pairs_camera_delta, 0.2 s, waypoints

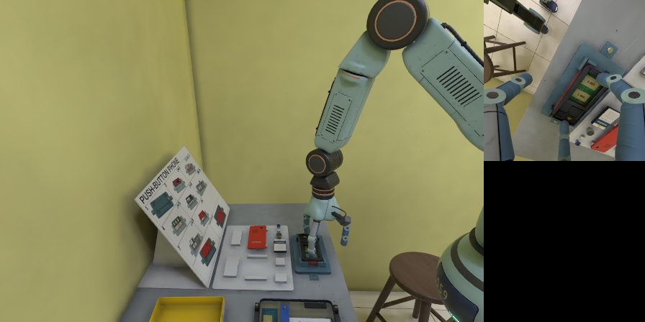R 229 233 868, 6 94 34, -99 2 10, 111, tips 0 -63 147, 55 31 146, -55 32 146. Base. Camera 573, -6 -94 -34

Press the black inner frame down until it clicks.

position x=+1 y=+9 z=+3 rotation rx=-0.1 ry=+0.1 rz=-0.3 grip=-1 thumb thumb_x=+0 thumb_y=+0 thumb_z=+0 index index_x=+0 index_y=+1 index_z=+1 middle middle_x=+0 middle_y=+1 middle_z=+0
